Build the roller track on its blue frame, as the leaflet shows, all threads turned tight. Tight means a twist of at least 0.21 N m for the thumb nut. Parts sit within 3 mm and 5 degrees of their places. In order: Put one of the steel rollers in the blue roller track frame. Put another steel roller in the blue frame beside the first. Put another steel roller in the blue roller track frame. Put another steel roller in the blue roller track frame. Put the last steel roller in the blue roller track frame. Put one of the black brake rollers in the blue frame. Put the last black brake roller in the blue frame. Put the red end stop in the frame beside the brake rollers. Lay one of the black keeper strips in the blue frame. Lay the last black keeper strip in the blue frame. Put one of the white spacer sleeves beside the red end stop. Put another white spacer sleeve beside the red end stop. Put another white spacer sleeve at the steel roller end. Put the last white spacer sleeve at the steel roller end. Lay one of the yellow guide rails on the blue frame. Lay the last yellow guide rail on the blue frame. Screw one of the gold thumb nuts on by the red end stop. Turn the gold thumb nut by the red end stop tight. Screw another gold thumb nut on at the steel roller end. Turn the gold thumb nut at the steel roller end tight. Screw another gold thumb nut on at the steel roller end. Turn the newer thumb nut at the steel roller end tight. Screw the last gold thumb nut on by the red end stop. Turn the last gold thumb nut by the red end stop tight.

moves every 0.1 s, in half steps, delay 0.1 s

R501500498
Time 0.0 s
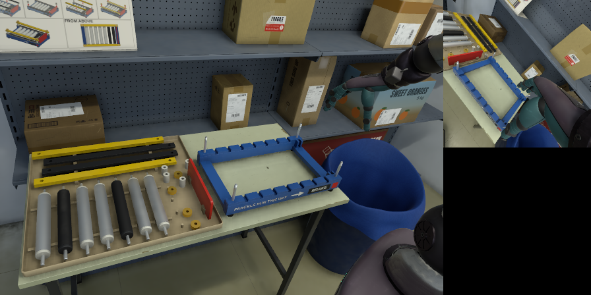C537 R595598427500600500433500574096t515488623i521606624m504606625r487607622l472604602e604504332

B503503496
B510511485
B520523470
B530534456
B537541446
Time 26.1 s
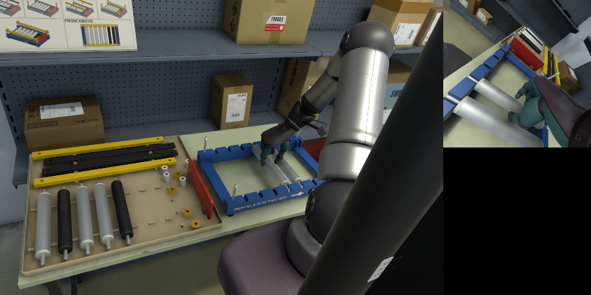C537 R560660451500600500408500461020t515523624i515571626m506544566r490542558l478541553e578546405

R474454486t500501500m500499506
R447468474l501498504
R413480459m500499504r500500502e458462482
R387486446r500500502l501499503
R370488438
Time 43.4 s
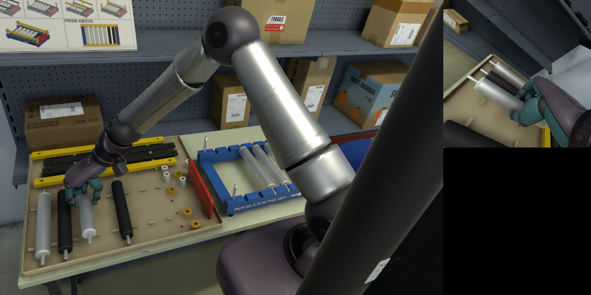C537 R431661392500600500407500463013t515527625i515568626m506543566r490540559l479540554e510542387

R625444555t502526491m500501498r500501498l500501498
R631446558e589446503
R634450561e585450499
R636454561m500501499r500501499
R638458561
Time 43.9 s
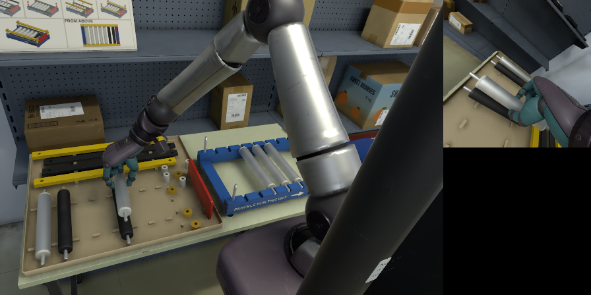C537 R453651402500600500407500463014t516527625i515568626m506544563r490541557l478542551e527531388

R638460561500498498500
R638464561
R638466561
R640470562e564482493
R642474564t501526490r499501500e559486495
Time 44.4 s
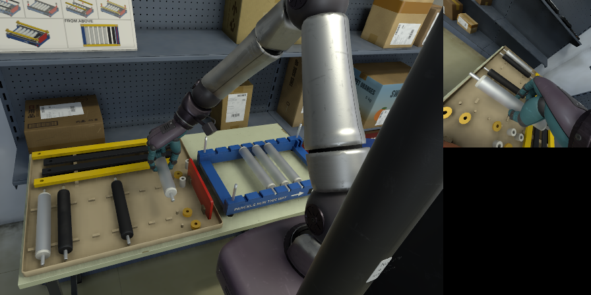C537 R479643415500600500407500462014t516527625i515568626m506545563r490542556l478542551e543524387

R642478564e555492498
R642482564e554498504
R642488564e551506512
R642496562e550512518
R640508562
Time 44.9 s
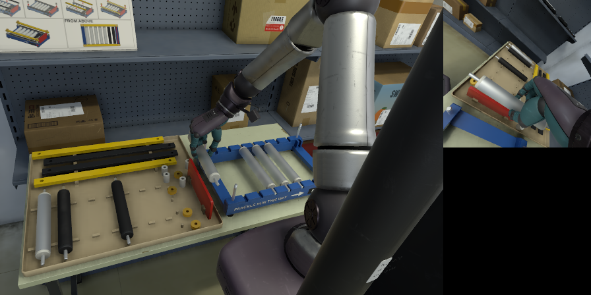C537 R506640427500600500407500462014t516527624i515568626m506545563r490543556l478542551e554523387

R638520561500498500500
R627544556
R612566549
R582580535t501526491
R552580520
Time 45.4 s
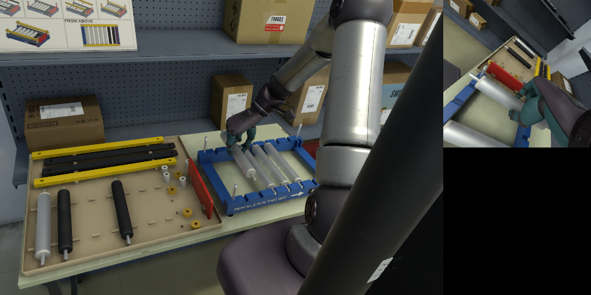C537 R531645439500600500408500461014t516527624i515568626m506545563r490543556l478542551e564529394

R525564508
R510544501
R504524501
hold
hold
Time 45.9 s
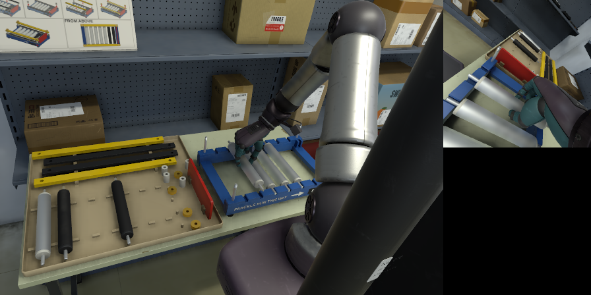C537 R538657442500600500408500461014t515527624i515568626m506545563r490543556l478542551e568537401

hold
hold
hold
R498498498
R496498497
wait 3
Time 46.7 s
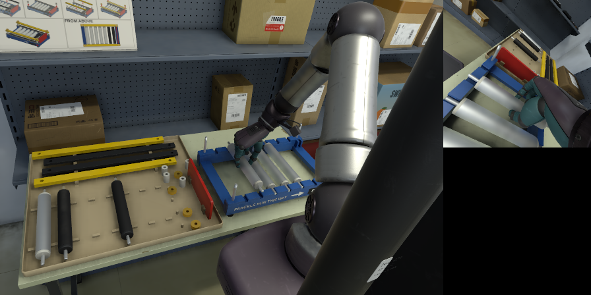C537 R537658442500600500408500461014t515527624i515568626m506545563r490543556l478542551e568537402

hold
R501508496
R501518496
R501524496e494516513
R501524496
R500522498
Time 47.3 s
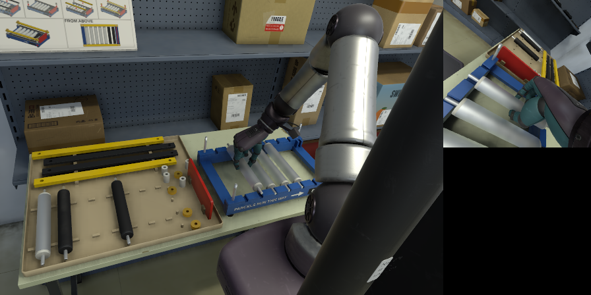C537 R537660442500600500408500461014t515527624i515568626m506545563r490543556l478542551e568539403

R500518498
R500512498
hold
hold
hold
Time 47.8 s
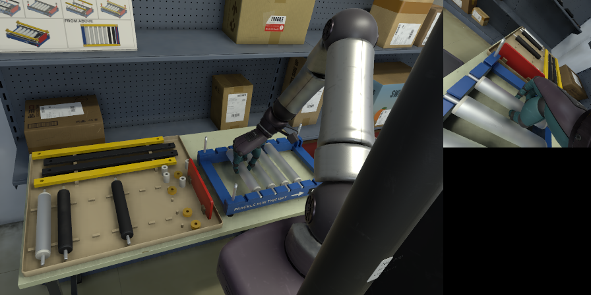C537 R537664442500600500408500461014t515527624i515568626m506545563r490543556l478542551e567541404

Rt500513496i502486496
Rt501500500i500499500
R500498498t500498500i500502500
Rt500496500i500504500
Ri500504500
R502496498
R500480498i501500500m500499504r500499502l500499501
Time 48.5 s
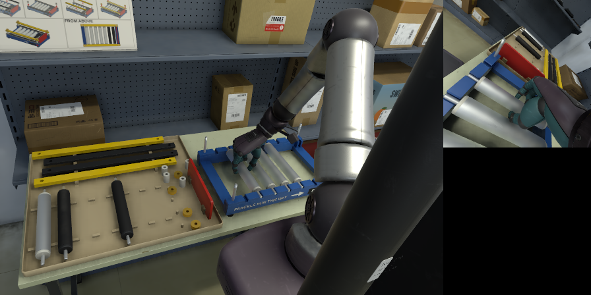C537 R537664441500600500408500461021t515523624i514572626m506545563r490543556l478542551e567541404

R500462498i500499500m500499505
R498444498m500499507r501497504l501497503
R493436495m500500506r500499505l501499505
R472444486m500500505l501499504
R445456474m500499503r500500503
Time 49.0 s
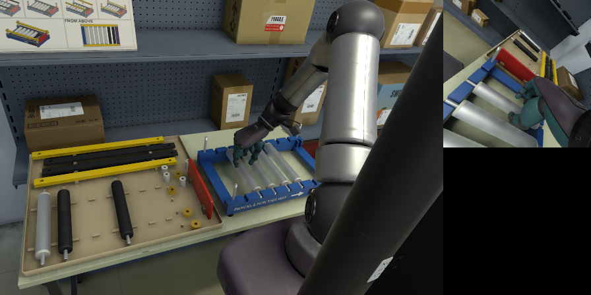C537 R537656441500600500408500461020t515522624i515572626m506544570r490540561l479539555e567537401

R411470458m500500502r500500502l500500502
R387482446m500500502r500500502
R372490440r500500502l500500502e442478479
R362494437r500500502e438482483
R360498434l501500502e435488486
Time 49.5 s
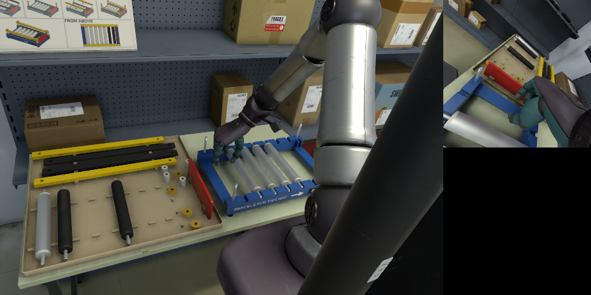C537 R518651433500600500408500461020t515522624i515572626m506543574r490541565l478539558e561531396

R360502434e437494488
R361504432
R360506434
R361506432
R361508432
